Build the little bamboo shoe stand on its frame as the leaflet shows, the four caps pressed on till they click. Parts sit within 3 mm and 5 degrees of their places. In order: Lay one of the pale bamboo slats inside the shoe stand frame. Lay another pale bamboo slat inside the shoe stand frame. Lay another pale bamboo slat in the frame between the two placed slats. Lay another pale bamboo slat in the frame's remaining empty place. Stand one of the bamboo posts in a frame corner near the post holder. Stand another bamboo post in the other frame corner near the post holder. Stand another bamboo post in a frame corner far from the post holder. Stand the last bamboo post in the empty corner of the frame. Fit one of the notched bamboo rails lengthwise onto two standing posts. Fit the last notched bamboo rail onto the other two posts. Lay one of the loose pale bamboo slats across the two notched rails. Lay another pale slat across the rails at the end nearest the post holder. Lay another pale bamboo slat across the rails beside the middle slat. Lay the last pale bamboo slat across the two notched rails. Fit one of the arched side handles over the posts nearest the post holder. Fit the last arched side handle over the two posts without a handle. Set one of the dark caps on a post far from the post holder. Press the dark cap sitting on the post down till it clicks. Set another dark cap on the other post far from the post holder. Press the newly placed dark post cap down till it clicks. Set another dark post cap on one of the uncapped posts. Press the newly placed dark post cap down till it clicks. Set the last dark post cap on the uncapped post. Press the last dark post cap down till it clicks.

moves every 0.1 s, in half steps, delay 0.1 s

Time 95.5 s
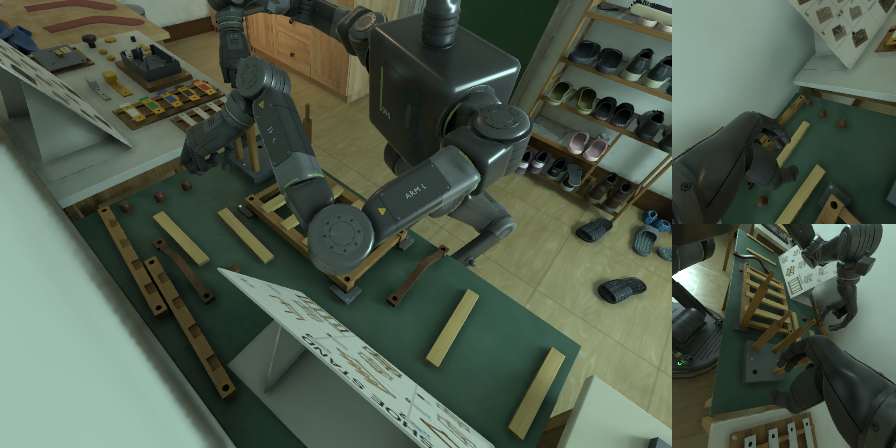C549 R452616463500600500528500404034t514522625i524571625m507572625r490540566l479539560e487588543 L447618394492600506597506524035t516478625i524428626m507429625r490460566l478461559e508598330

L533472593495540493500e470462540
L534472594495540493500e470474550
L534474592495538493500
L531474589495536496500
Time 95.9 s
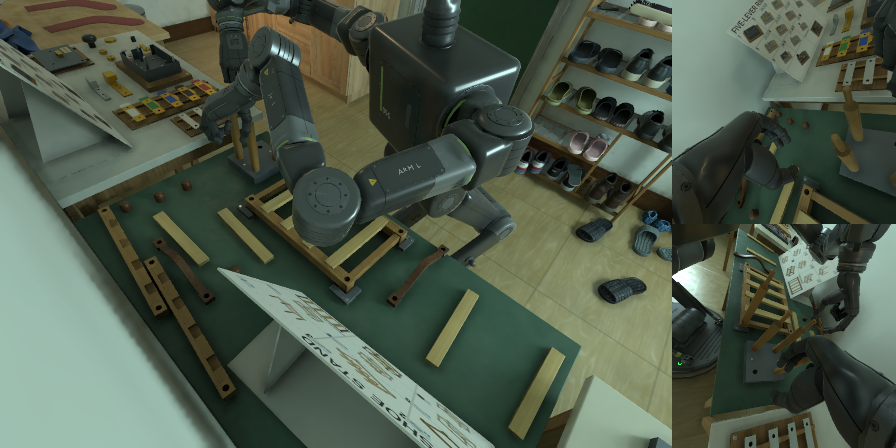C549 R452616463500600500528500404034t514522625i524571625m507572625r490540566l479539560e487588543 L453613413498600503600502497035t516478625i524428626m507429625r490460566l478461559e503591339

L528478577495532496500e478474546
L524482563496526499500e485456534
L517486542497518500500e492454519
L510490526500510500500e496466512
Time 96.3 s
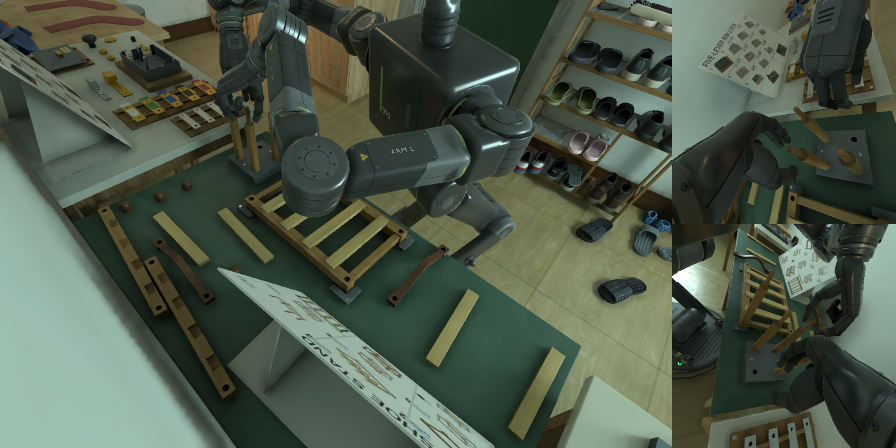C549 R452616463500600500528500404034t514522625i524571625m507572625r490540566l479539560e487588543 L458609426499600500598500478035t516478625i524428626m507429625r490460566l478461559e499583346

L507496511
L503496503500502500500
hold
hold
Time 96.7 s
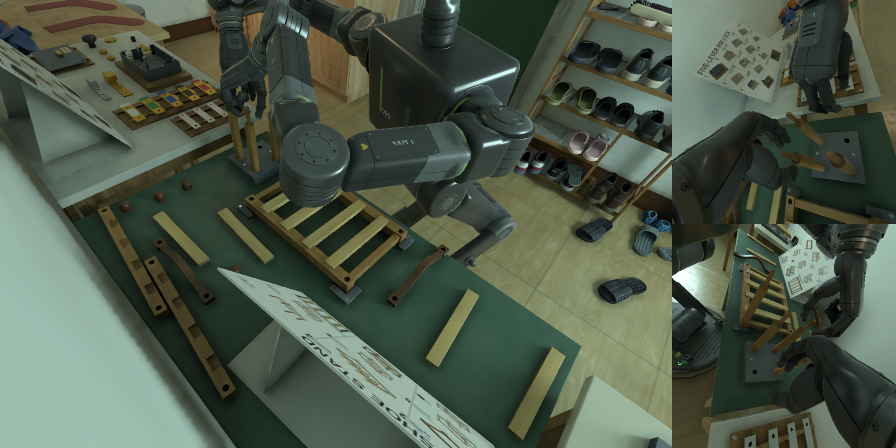C549 R452616463500600500528500404034t514522625i524571625m507572625r490540566l479539560e487588543 L458609428500600500597500476035t516478625i524428626m507429625r490460566l478461559e499582347

hold
L503512500e503492497
L501524498e503486493
L503534497e503496493
L503536497e500512497
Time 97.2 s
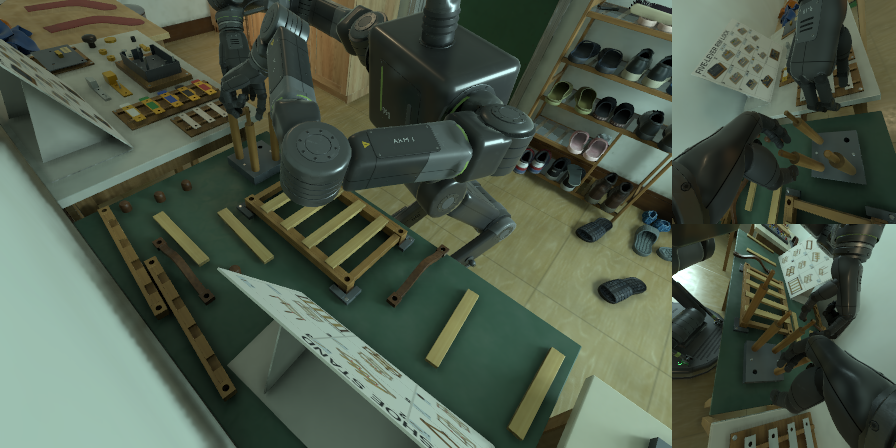C549 R452616463500600500528500404034t514522625i524571625m507572625r490540566l479539560e487588543 L458612428500600500597500476035t516478625i524428626m507429625r490460566l478461559e500580345

L503530500e500516500
L503524500t499497500i500504500m500503500
L503512500t499495500i500506500m500505500
L503508497t500495500i500506500
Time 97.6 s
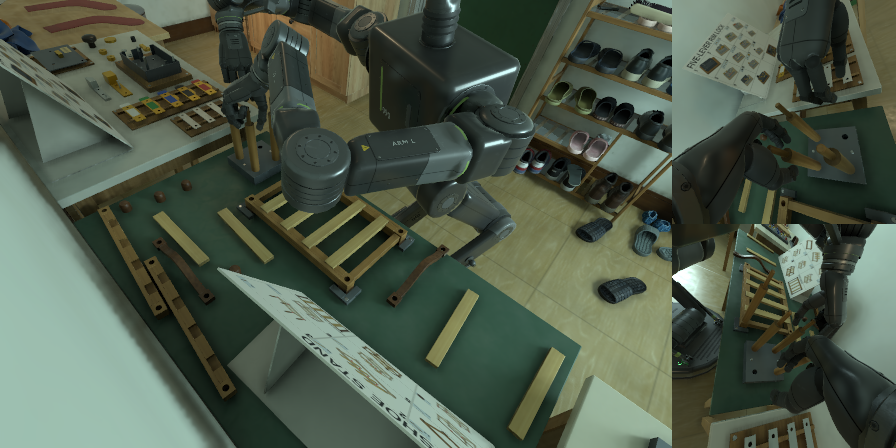C549 R452616463500600500528500404034t514522625i524571625m507572625r490540566l479539560e487588543 L458619428500600500597500476032t515477625i524430626m507430625r490460566l478461559e500583345

Lt500495500i500506500m500505500
Lt500495500i500506500m500505500
Lt500495500i500506500m500505500
Lt500495500i500506500m500505500
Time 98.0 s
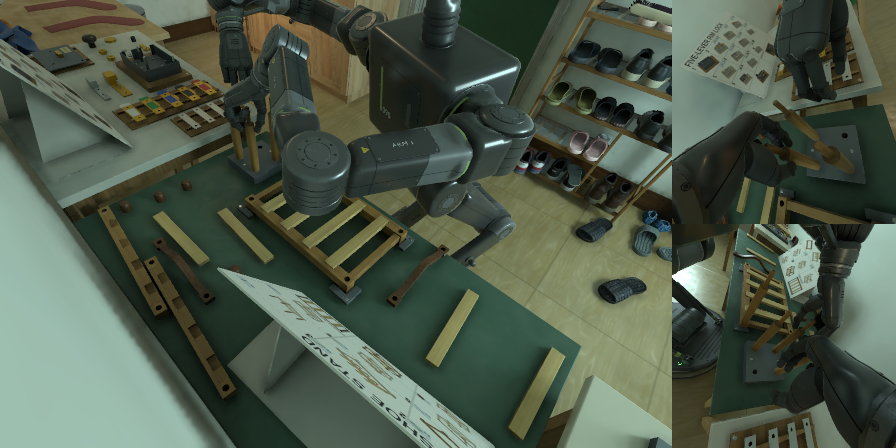C549 R452616463500600500528500404034t514522625i524571625m507572625r490540566l479539560e487588543 L458619428500600500597500476019t515471625i524438626m507437625r490460566l478461559e500583345

Lt500500499i500501500m500505500
L503498500t500500499i499501499m500505500
Lt501493498i499505498m500501499
Lt501490499r500500497l501499498
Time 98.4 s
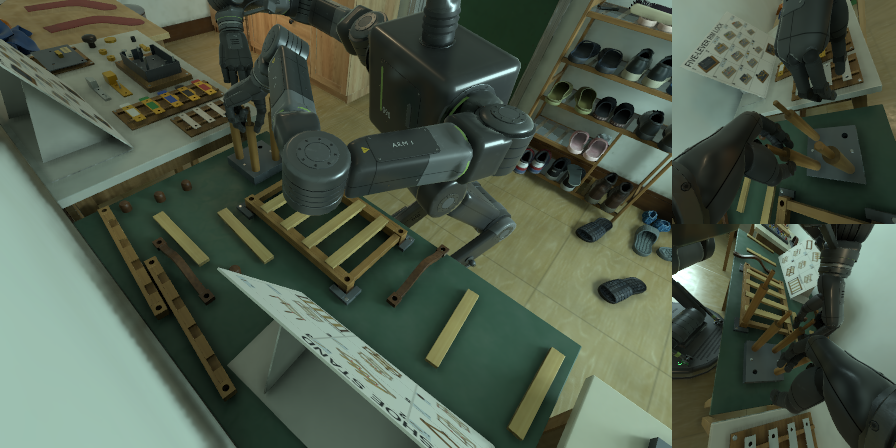C549 R452616463500600500528500404034t514522625i524571625m507572625r490540566l479539560e487588543 L458619428500600500597500476017t515472624i524440626m507441626r490460566l478461559e500583345

Lt501491499
Lt501493499i499504499r500500497l501500497
Li499505499m499502499r500500497l500500498
L503494500r500499498
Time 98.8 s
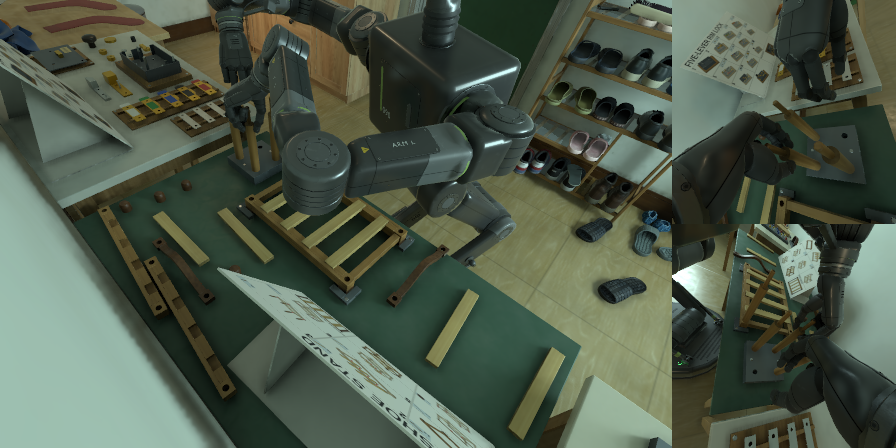C549 R452616463500600500528500404034t514522625i524571625m507572625r490540566l479539560e487588543 L458619428500600500597500476016t515470625i524439626m507439625r490460563l479461557e500583345

L503486500
L503476500
L501468498
R503492497 L503466497r500500499l500499499
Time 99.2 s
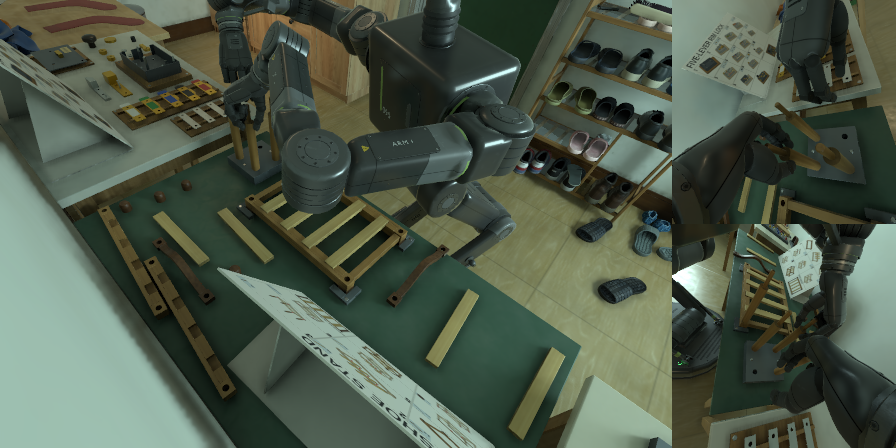C549 R452616463500600500528500404034t514522625i524571625m507572625r490540566l479539560e487588543 L458616428500600500597500476016t515470625i524439626m506439625r490459561l479461556e500581345

R501482493 L503464493t501493498
R497466485 L503466480
R494446475 L503468458
R490428458 L505474437i499506498
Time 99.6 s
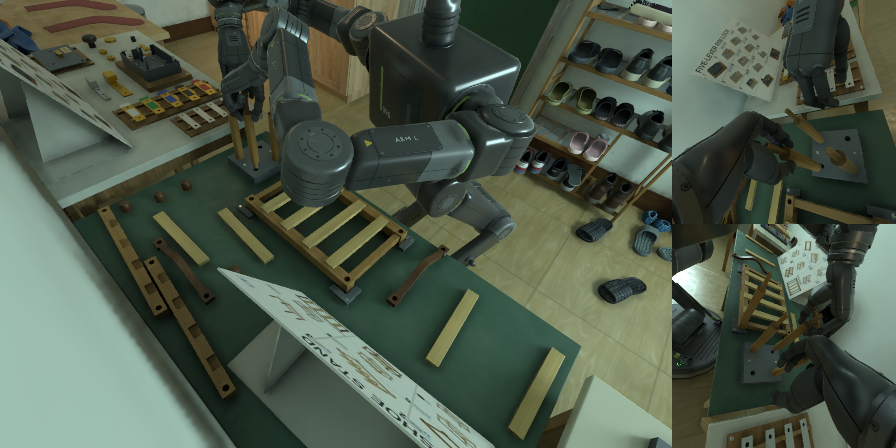C549 R451612461500600500528500404034t514522625i524571625m507572625r490540566l479539560e482589540 L458610426500600500597500476016t515470625i524439626m506439625r490459560l478460555e501579342

R485416442 L504476418l500500499
R483418435 L505480414501500498500r499499499
R485426436 L505488417e536502436
R488450444 L508502432t501492498e533506447
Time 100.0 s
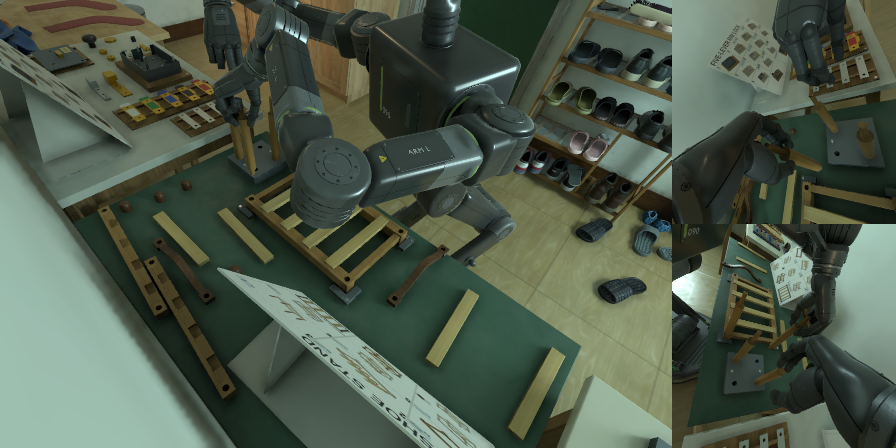C549 R447597450500600500528500404034t514522625i524571625m507572625r490540566l479539560e467591525 L458606410500600500597500476015t514470625i525440626m506439625r490458560l478460554e508579329

R491478454 L511518442
R494510467 L511524458498500499500
R499542476 L509520469
R501562486 L505508484
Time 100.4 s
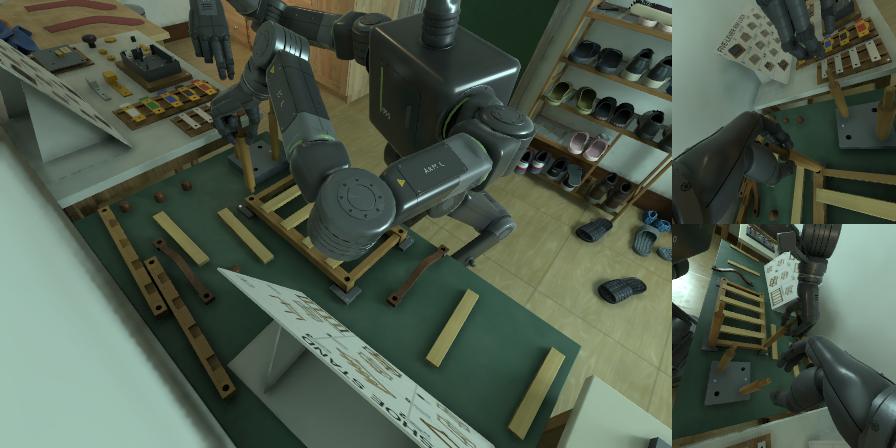C549 R445594441500600500528500404034t514522625i524571625m507572625r490540566l479539560e463592519 L460609399501600500597499476015t514470625i525440626m506439625r490458559l478460554e513582322

R504570495e520522523 L503502493
R504558498 L503498500
R506542499
R504522498
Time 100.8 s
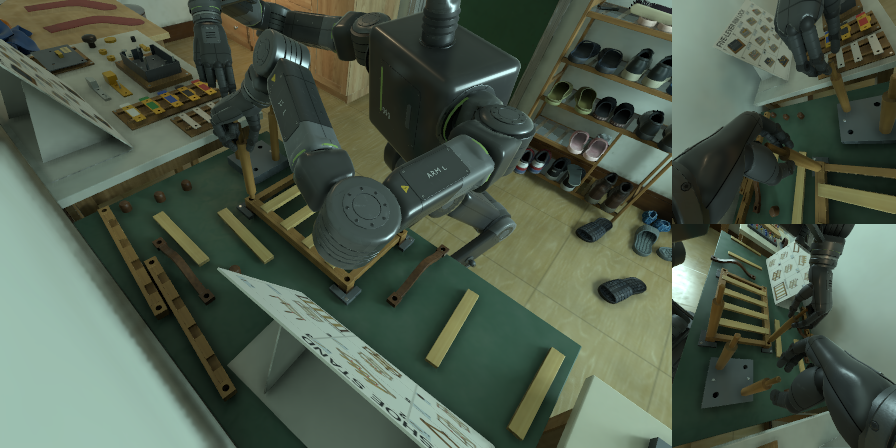C549 R445607440500600500528500404034t514522625i524571625m507572625r490540566l479539560e466596522 L460610398501600500597499476015t514470625i525440626m506439625r490458559l478460554e514582321

hold
hold
hold
hold
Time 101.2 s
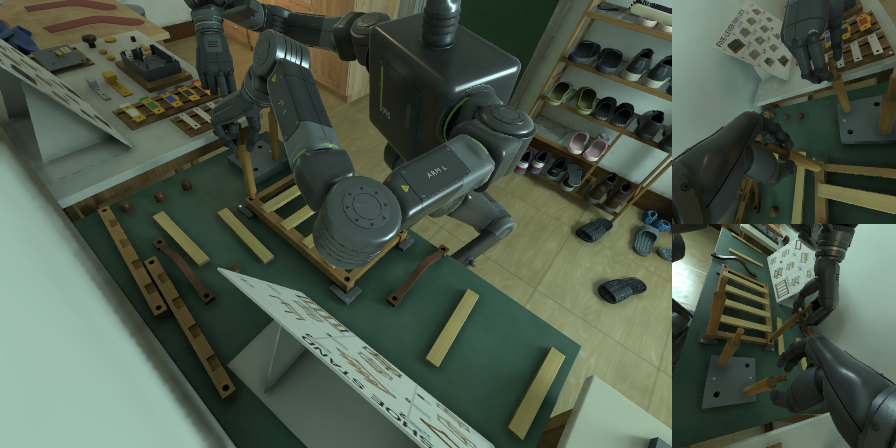C549 R446609440500600500528500404034t514522625i524571625m507572625r490540566l479539560e466596523 L460610398501600500597499476015t514470625i525440626m506439625r490458559l478460554e514583321

R503498500
L500498500
L496500502
L494500501
L497502500
L500502500
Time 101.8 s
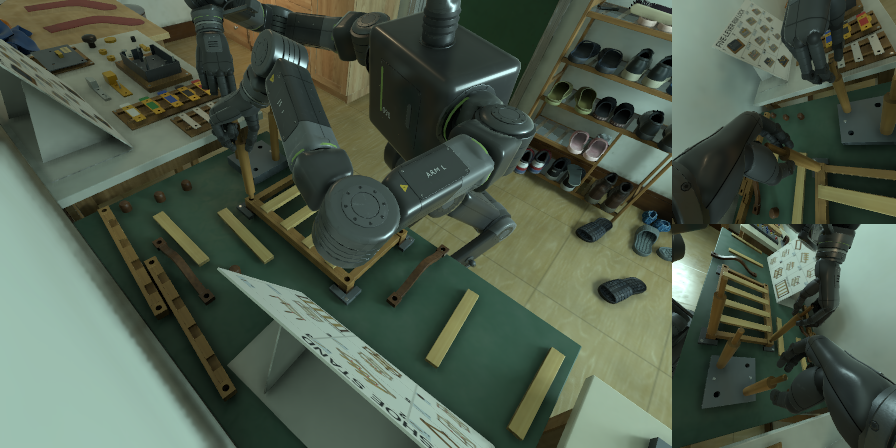C549 R445609440500600500528500404034t514522625i524571625m507572625r490540566l479539560e466596523 L459611398501600500597499476015t514470625i525440626m506439625r490458559l478460554e513583321

L501504498
L503506497t503492498i498506498r500500499
L504510498500500503500
L507510498
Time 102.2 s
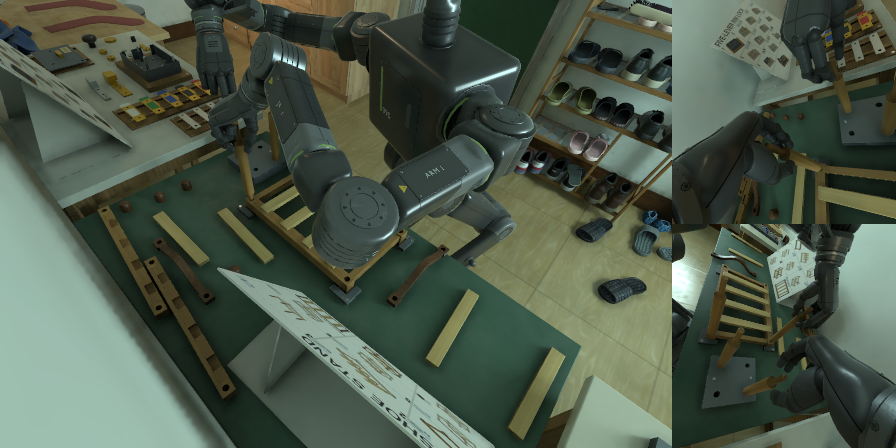C549 R446609440500600500528500404034t514522625i524571625m507572625r490540566l479539560e466596523 L459612398501600500597499476015t514470625i524440626m506439625r490458559l478460554e513584321

L507510498503500503500
L505510497
L505510497500500503500
L507510498500500503500
